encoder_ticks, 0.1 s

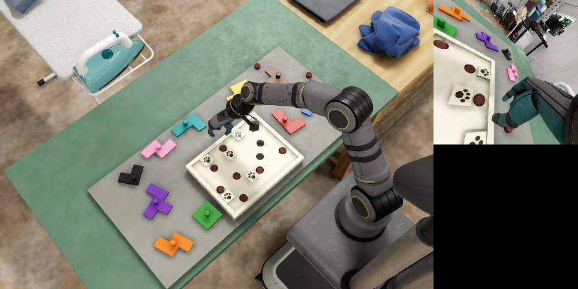R joints 12 35 19 96 36 33 -81, 543 117 66, 0 0 -100, 57 82 0, 19, tips 13 18 105, 13 61 106, 5 37 61. Torso joints 564. Base. Camera 4 559 1323, 36 -29 -89, -66 -75 -3
2184,2443,2261,3140,2455,2423,1122,19,13,18,105,13,61,106,5,37,61,564,0,0,2048

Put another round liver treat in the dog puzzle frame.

2126,2455,2188,3108,2460,2340,1284,19,13,18,105,13,61,106,5,37,62,564,0,0,2048
